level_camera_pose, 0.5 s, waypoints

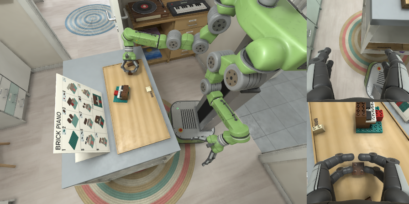R -167 794 677, -1 77 -64, -100 0 2, 7, tips 18 -15 127, 18 8 125, -18 21 131, -18 -20 131. L 278 844 136, -52 84 -18, -31 2 95, 126, tips 18 74 147, 18 -74 147, -18 -74 147, -18 74 147. Base. Camera 835, 1 88 48, 100 -1 0
R458698419499577436400500502007t500500500i500500500m500500500r500500500 L570711284448584482469502595126t500500500i500500500m500500500r500500500 B500500500

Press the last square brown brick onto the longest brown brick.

R458693419498577436400500502020t500496504i500510506m500495500r500503500
